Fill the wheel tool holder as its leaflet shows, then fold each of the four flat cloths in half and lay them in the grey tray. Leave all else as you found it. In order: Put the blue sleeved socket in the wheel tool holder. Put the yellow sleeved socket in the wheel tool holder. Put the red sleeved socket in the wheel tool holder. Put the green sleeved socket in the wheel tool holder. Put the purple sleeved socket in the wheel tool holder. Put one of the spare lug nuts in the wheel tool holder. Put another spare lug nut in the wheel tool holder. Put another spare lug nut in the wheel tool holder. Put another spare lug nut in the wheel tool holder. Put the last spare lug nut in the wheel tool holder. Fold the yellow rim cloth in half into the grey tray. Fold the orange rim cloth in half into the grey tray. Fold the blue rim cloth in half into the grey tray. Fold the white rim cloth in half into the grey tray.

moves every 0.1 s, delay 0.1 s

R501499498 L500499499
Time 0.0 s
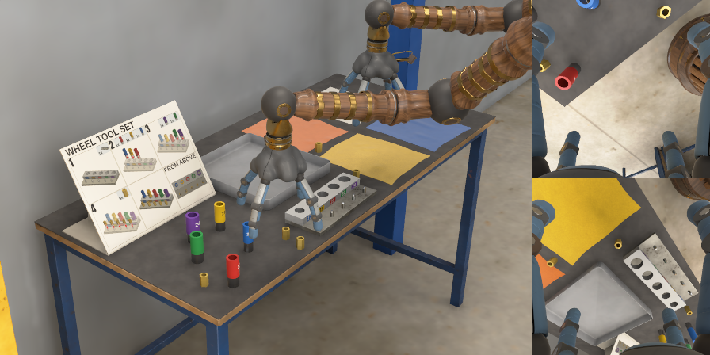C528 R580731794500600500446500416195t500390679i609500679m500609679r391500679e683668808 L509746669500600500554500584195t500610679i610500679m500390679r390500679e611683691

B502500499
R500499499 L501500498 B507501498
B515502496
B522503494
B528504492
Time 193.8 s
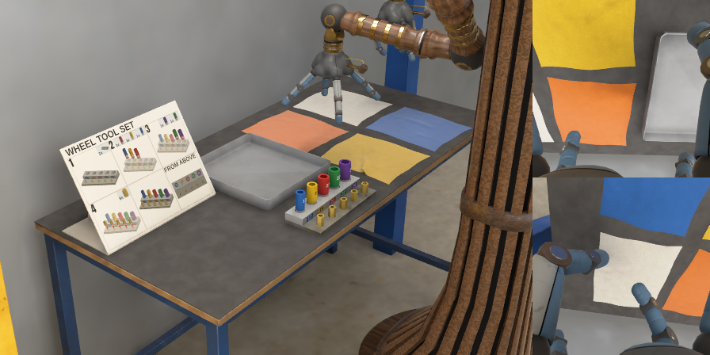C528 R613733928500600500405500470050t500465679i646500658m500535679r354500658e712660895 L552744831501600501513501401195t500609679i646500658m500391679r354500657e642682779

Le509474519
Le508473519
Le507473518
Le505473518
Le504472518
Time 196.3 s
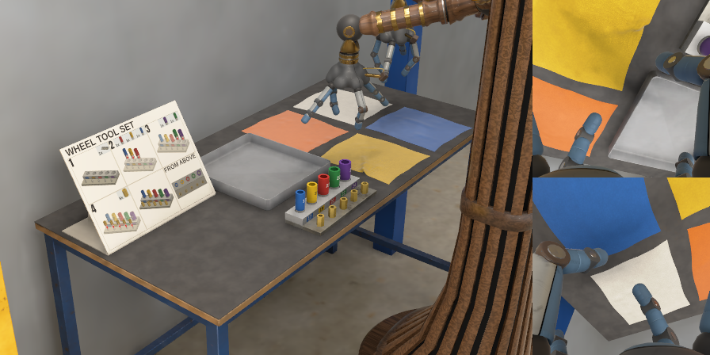C528 R610742900500600500408500538054t500463679i646500658m500537679r354500658e711681878 L563750821500600500547500412100t500567679i646500658m500447679r354500657e659648794

R498505479500513500500e501500499 L507503492500493500500t500488500m500513500e503488503
R498505480500513500500e500502497 L508503492500493500500t500488500m500506500e504490502
R498505479500513500500e500502498 L508504492500493500500t500487500m500506500
R498505479500513500500e500500500 L508504492500493500500t500487500
R498505480500513500500e499502497 L508503492500493500500m500502500
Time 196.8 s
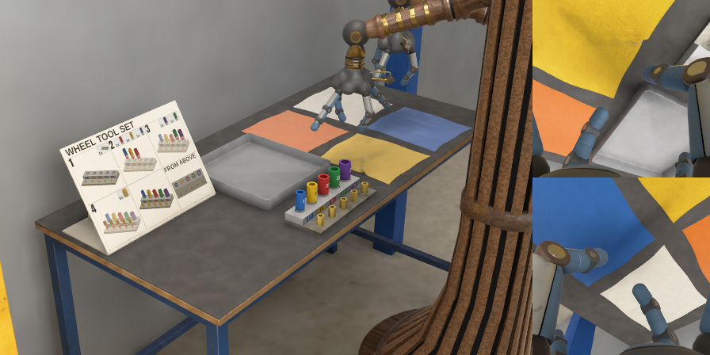C528 R609745889500600500420500561054t500463679i646500658m500537679r354500658e711683876 L567753817500600500559500419066t500547679i646500658m500461679r354500657e661644794

R498506480500513500500e499502498 L507504492500494500500t500493497i498500502m500512495r502500502
R499506479500512500500e500499501 L506505493500494500500t500497500i500500499m500501500r501500500
R499505480500507500500e500501500 L506507494t500496499i500501500m500505498
R498505480e499504497 L506508494t500489497i497500502m500513495r503500502
R498506479e498505495 L504508494t500501501i503500497m500498501r496500497
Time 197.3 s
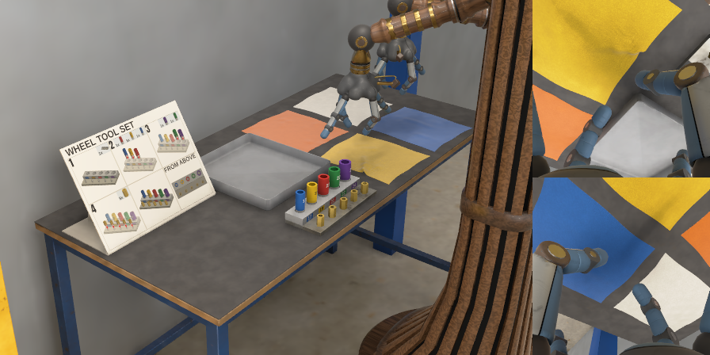C528 R608749878500600501434500575054t500463679i646500658m500537679r354500658e711684875 L571756814500600500566500425049t500537678i643500660m500468677r359500662e664643792

R498505479 L503508495t500502502i505500496m500493503r497500498
R498505479 L502510497i503500497r497500497
R498505479 L501510498i504500496r496500496
R498506480 L501510498r496500496
R498506480 L501510498m500499500
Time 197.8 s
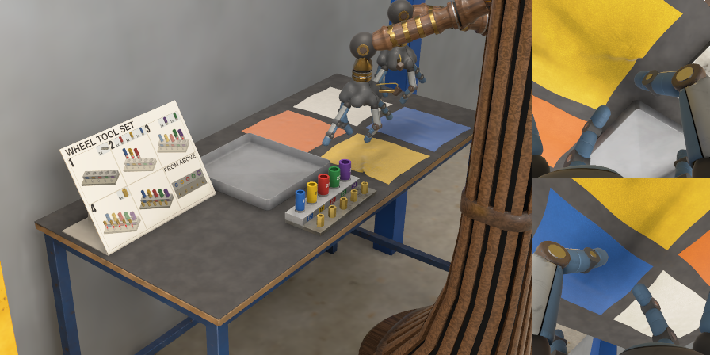C528 R607752867500600501433500575054t500463679i646500658m500537679r354500658e710687872 L572761813500600500566500425053t500537679i644500659m500464679r357500660e664646791

R498507480 L500510498
R498508481 L500510499
R497510482 L500510499
R497512483 L500510499
R497514486 L500510498
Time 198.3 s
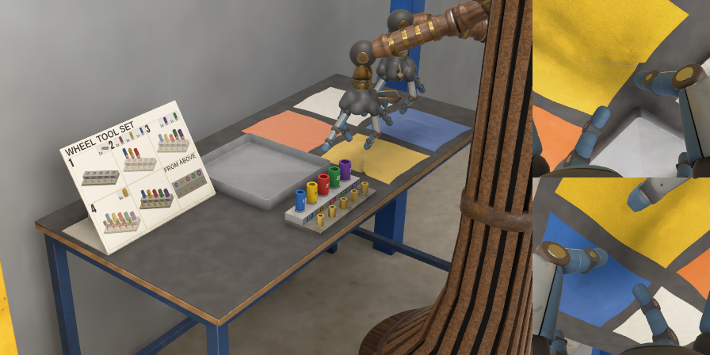C528 R605758858500600500433500575054t500463679i646500658m500537679r354500658e709690869 L572767813500600500566500425053t500537679i646500657m500464679r354500657e663649790

R498516488 L500511498
R498517491 L500510499
R498518492 L500510499
R499519495 L501510499
R500519497 L500510499
